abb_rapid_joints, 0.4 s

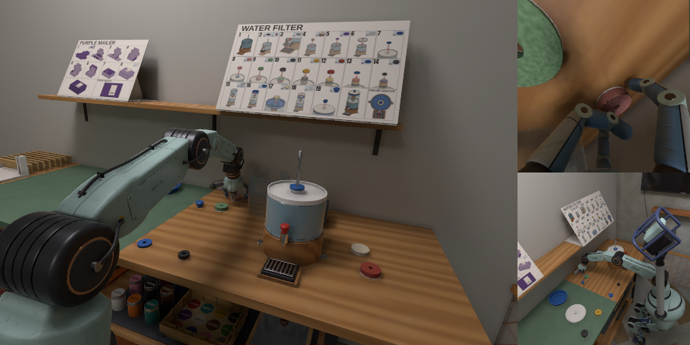R joints -5 59 41 5 44 -11, 765 80 8, 42 10 -90, 88 20 43, 68, tips 0 28 102, 42 24 146, -42 24 146. Torso joints 165. Base. Camera -274 -387 484, 90 32 -29, 34 -94 5
MoveAbsJ [-4.5,58.7,41.4,4.5,43.9,-11.3], vmax, fine, tool0;
g_MoveTo 67.6;
Set_thumb [0.0,28.3,102.3];
Set_index [42.2,24.0,146.4];
Set_middle [-42.1,24.0,146.3];
Set_torso [164.9];
Set_base [0.0,0.0,0.0];

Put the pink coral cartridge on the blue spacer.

g_MoveTo 56.9;
Set_thumb [0.0,28.3,102.7];
Set_index [34.2,20.2,146.5];
Set_middle [-34.0,20.2,146.4];
Set_base [-0.1,0.0,0.0];
